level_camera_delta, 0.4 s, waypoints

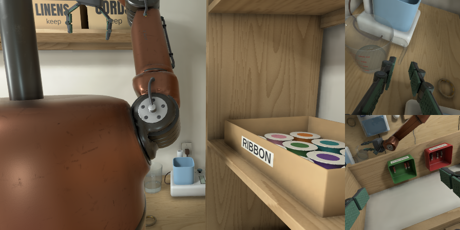R -350 -186 942, -21 94 26, -97 -17 -16, 138. L -189 486 1042, 78 62 12, 15 0 -99, 31. Camera 634, 0 17 99, 100 2 0

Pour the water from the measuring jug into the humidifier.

R500499500 L508507502
